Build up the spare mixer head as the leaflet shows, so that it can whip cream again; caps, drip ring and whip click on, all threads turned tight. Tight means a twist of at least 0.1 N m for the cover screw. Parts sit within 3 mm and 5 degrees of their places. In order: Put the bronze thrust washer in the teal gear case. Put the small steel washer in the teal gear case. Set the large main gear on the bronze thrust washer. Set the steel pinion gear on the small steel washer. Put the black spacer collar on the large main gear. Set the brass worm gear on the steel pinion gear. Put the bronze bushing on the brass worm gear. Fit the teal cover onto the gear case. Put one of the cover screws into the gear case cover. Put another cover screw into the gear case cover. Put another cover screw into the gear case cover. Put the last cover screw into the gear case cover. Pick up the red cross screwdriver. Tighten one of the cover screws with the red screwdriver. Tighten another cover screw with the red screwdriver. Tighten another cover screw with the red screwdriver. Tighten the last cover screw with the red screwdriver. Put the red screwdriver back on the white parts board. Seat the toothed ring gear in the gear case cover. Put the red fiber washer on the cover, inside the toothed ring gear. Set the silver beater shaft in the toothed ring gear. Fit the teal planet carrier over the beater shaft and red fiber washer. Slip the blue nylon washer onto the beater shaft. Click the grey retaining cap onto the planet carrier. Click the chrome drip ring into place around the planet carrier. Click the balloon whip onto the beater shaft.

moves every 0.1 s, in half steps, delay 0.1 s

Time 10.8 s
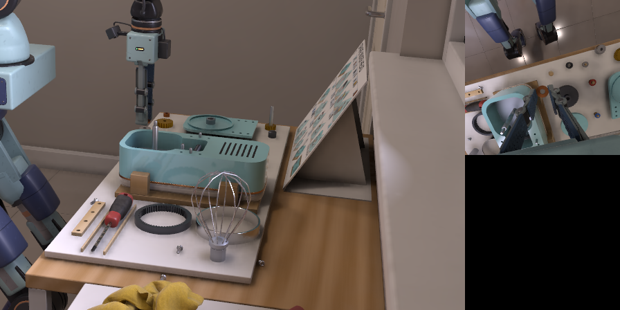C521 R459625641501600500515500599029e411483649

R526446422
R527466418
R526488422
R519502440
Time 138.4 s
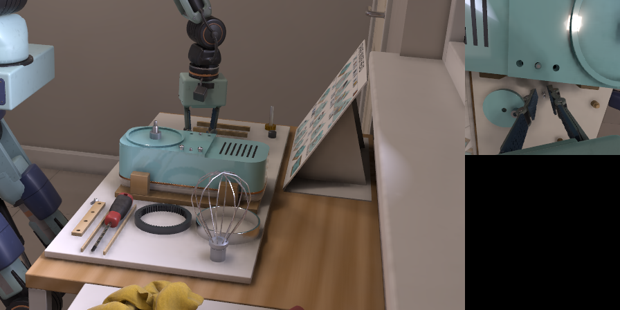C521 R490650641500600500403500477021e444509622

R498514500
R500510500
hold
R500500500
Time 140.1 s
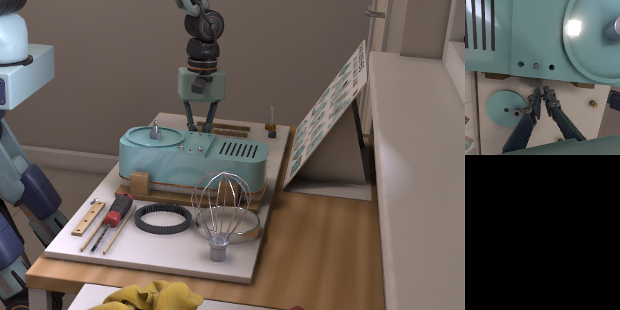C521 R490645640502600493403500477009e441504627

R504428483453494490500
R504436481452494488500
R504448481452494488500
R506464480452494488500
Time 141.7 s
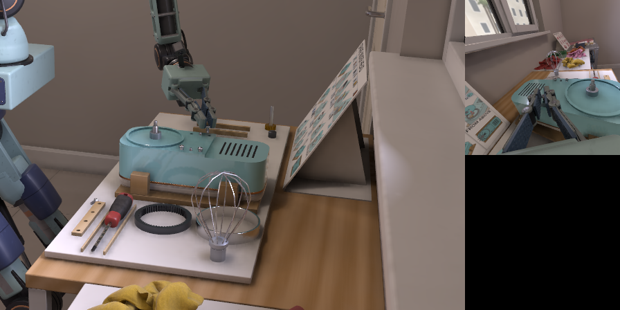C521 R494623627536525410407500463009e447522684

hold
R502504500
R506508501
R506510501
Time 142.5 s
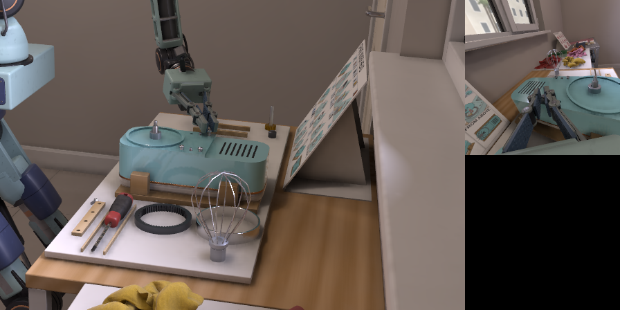C521 R495625627536525410407500463009e448524685

R500508500
R500506500
hold
hold
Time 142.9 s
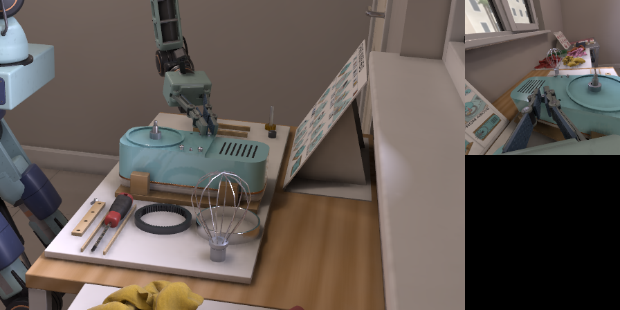C521 R495627627536525410407500463009e449525685

R500504500500500500510
R500504500500500500507
hold
R498502500
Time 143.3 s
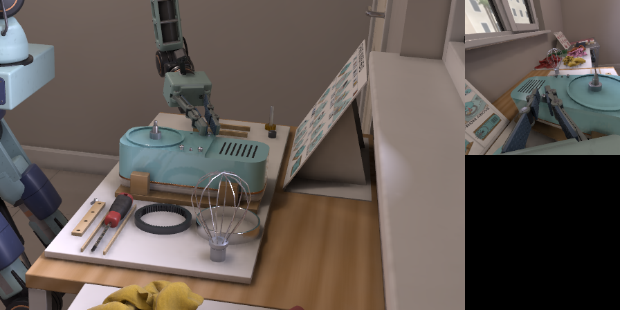C521 R495627627536525410407500463016e449526685

R496498501502502500511
R493484504504506501500
R486470503506514501500
R478468493513528501500
R471474482518538500500
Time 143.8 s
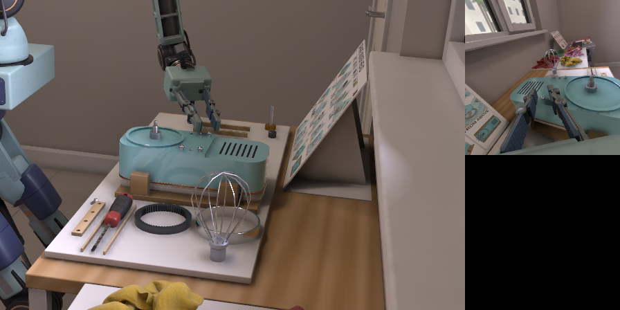C521 R493623628532527409405501467028e447522683

R470476478520542499500
R468476478523544501500
R470476478523546501500
R470478478523546501500
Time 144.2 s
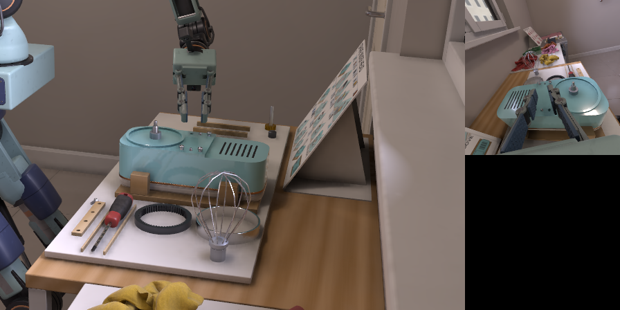C521 R486618623504542409400503497028e446512672

R469480480521544501500
R468480478520542498500
R468488476519544494500
R466494477521546491500
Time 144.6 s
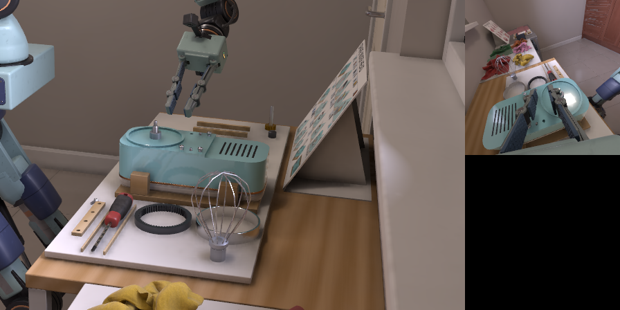C521 R480613619475556421405501531028e444507660

R468498478520548489500
R468498476520550487500
R466498477517550486500
R466500477514548482500
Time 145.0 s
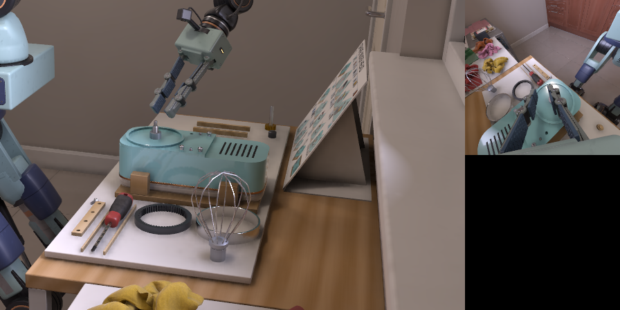C521 R472612613455570444422500563028e442503649

R466508475512550479500
R466512475509550477500
R465514473509552475500
R466516475509554475500
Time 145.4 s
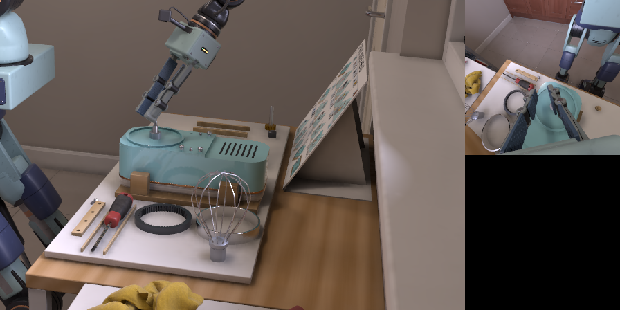C521 R465614608451581470451503587028e437498639

R468516475508554474500
R468516475506554474500
R466516475504554474500
R465518473502554473500
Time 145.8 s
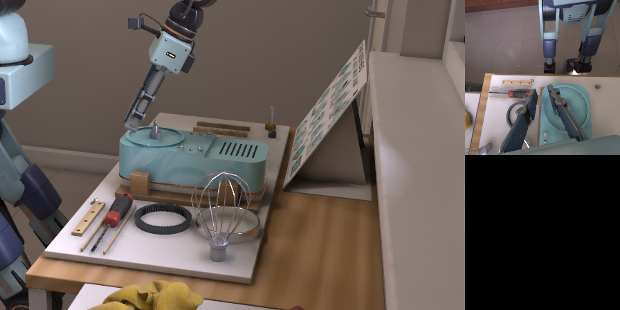C521 R457618602460592494491503600028e428493631

R465520471498556472500
R464534469494556473500
R465564471492552475500
R465590473489546480500
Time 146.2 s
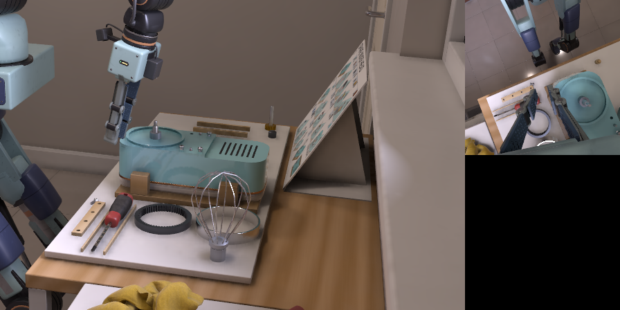C521 R449623596481598506533501594028e419489626

R470598476488542484500
R475588479489538486500
R480566486491528488500
R486542491494518491500
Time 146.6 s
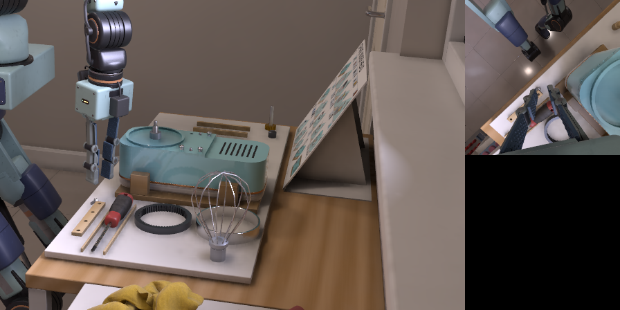C521 R443643590496600503562500578028e423494616

R495518495
R500504500
R500500502
hold
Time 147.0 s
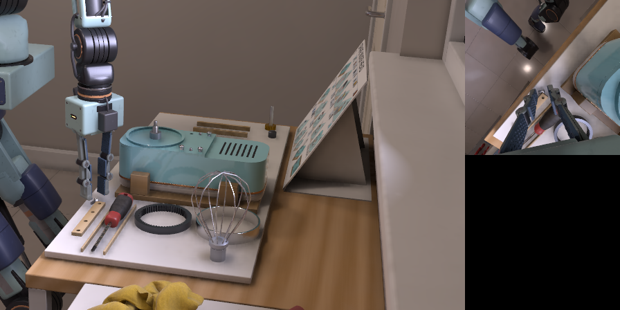C521 R441649589500600500568500573028e424497611

R500502500
R498508500
R496514501
R496516501
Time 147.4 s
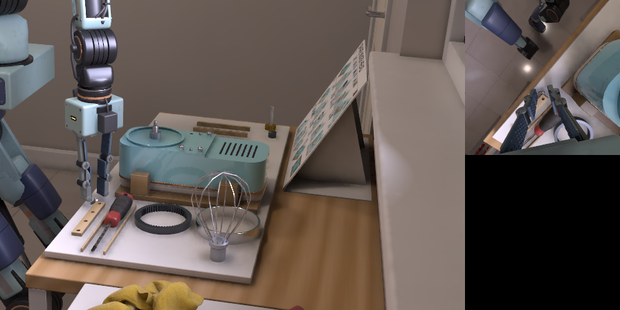C521 R441650589500600500568500573028e424497610

R497514503
hold
hold
R500500498500500500472
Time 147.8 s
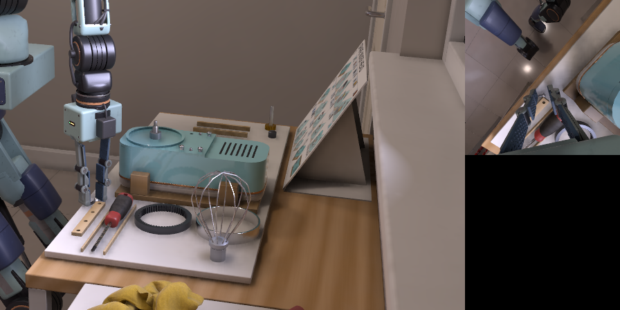C521 R440652590500600500568500573027e425499608

hold
hold
hold
hold
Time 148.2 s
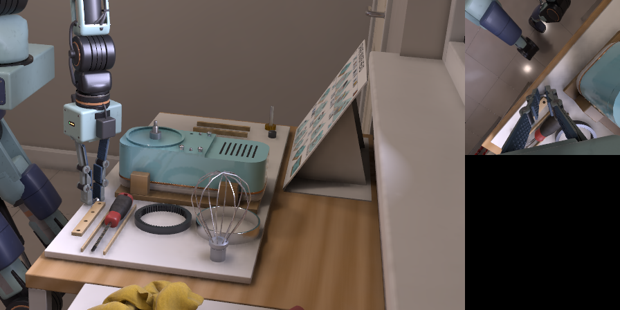C521 R440653590500600500568500573016e425499608

hold
hold
hold
R500486502500494500500
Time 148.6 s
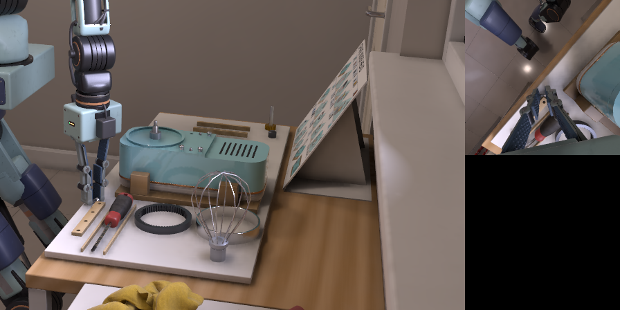C521 R440653589500600500568500573015e425499608

R501476504500484500500
R500482510500462500500
R501494514500440500500
R502500516500428500500
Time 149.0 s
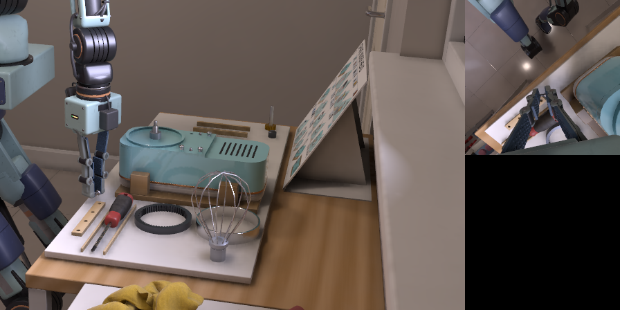C521 R440649591500600500551500586015e423497610

R502500518500424500500
R502500518502426500500
R502502516502430500500
R500504510502442500500
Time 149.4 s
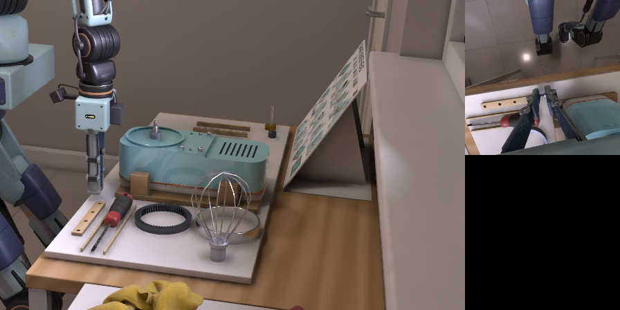C521 R441649595500600500497500600015e421496610

R502506508500458498500
R501512506500478498500
R499518504500494500500
R498514500
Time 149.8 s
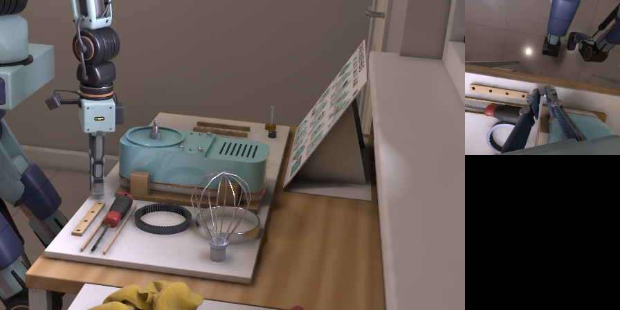C521 R441651596500600500471500596015e421497608

hold
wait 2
R500500500500500500511
hold
hold
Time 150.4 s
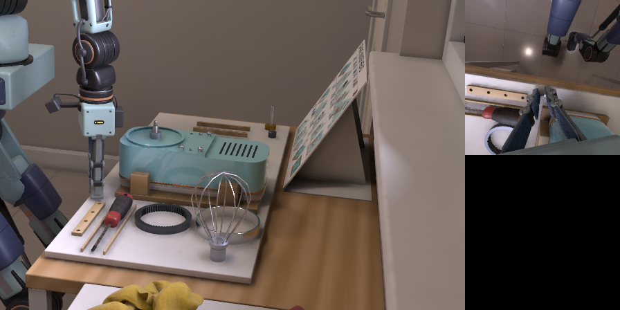C521 R441652596500600500471500596015e423498607

hold
hold
hold
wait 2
R500490500500502500506
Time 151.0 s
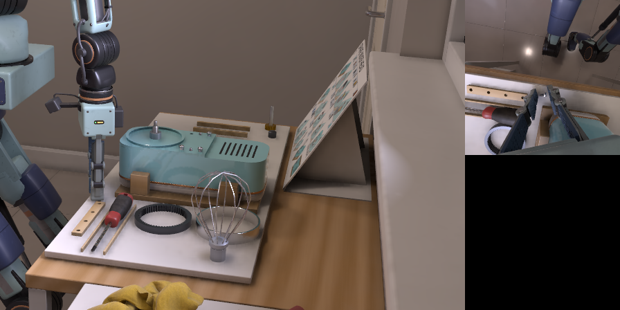C521 R441652596500600500471500596026e423498607

R502474502500506500500
R502464502500524500500
R500462502500548500500
R501462504500564502500
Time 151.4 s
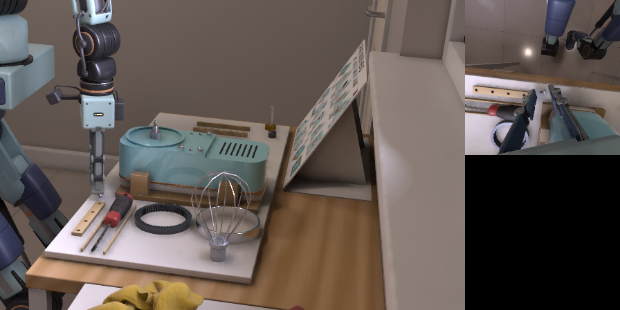C521 R441648596500600500480500598032e419495610

R501460506500572502500
R501462506498576500500
R501468506498576500500
R501490506500576500500
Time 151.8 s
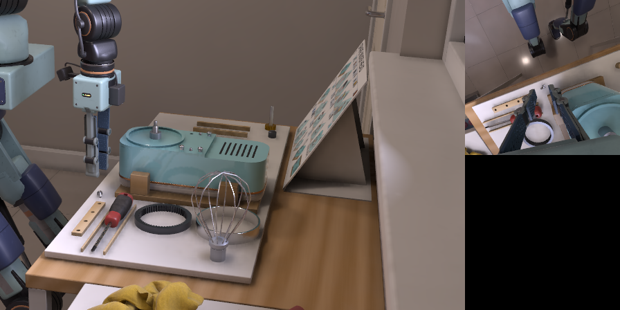C521 R441639598500600500532500595032e416489619

R501528506500576502500
R501548504500574502500
R501546504500572500500
R499534504500562500500
